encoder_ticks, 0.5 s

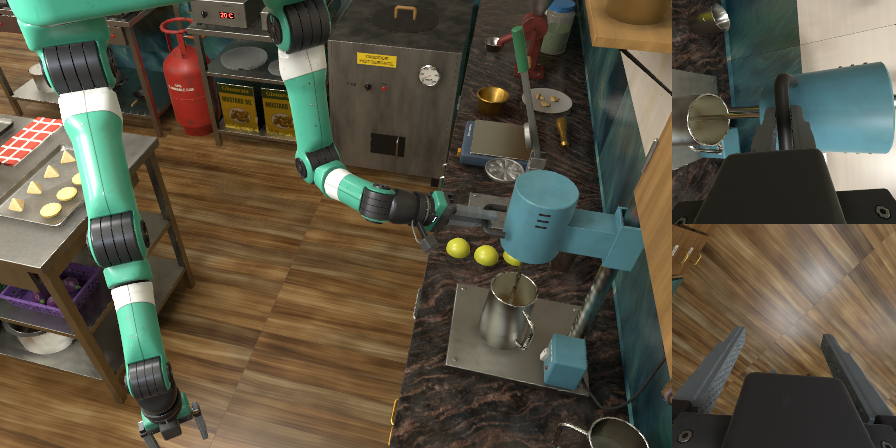R joints 6 39 16 0 -55 -6, 388 -243 82, 0 0 -100, 0 -100 0, 80. L joints 8 2 107 116 75 -34, 340 461 371, 26 92 -31, 21 26 94, 14. Torso joints 605. Base. Camera 954 -130 1121, -67 28 -69, 40 92 -2
2121,2495,2225,2048,1424,1975,80,2139,2076,3263,3363,2900,1663,14,605,0,0,2048

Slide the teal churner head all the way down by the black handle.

2121,2488,2243,2048,1413,1975,80,2140,2072,3228,3360,2885,1691,0,605,0,0,2048
